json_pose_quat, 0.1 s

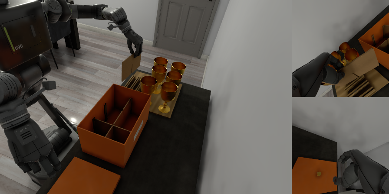R 579 -369 335, 0 0 -100, 94 -33 0, 52, tips 15 14 124, 24 80 125, 6 80 125, -10 40 66, -22 39 60. L 462 345 285, 9 -1 -100, -100 3 -9, 0, tips 15 -39 124, 24 -51 125, 7 -51 125, -10 -40 60, -21 -39 54. Base. Camera 887 -503 826, -27 69 -67, 90 43 9
{"right": {"position": [0.579, -0.369, 0.335], "rotation": [0.002, 0.815, 0.579, 0.001], "gripper": 0.052, "thumb": [0.015, 0.014, 0.124], "index": [0.024, 0.080, 0.125], "middle": [0.006, 0.080, 0.125], "ring": [-0.010, 0.040, 0.066], "little": [-0.022, 0.039, 0.060]}, "left": {"position": [0.462, 0.345, 0.285], "rotation": [0.029, -0.696, 0.717, -0.032], "gripper": 0.000, "thumb": [0.015, -0.039, 0.124], "index": [0.024, -0.051, 0.125], "middle": [0.007, -0.051, 0.125], "ring": [-0.010, -0.040, 0.060], "little": [-0.021, -0.039, 0.054]}, "base": [0.000, 0.000, 0.000]}

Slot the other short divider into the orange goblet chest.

{"right": {"position": [0.579, -0.370, 0.335], "index": [0.024, 0.079, 0.125], "ring": [-0.010, 0.041, 0.066], "little": [-0.021, 0.039, 0.060]}, "left": {"position": [0.479, 0.306, 0.318], "rotation": [0.026, -0.634, 0.772, -0.034], "thumb": [0.020, -0.076, 0.102], "index": [0.019, -0.033, 0.115], "middle": [0.004, -0.032, 0.113], "little": [-0.020, -0.038, 0.054]}}
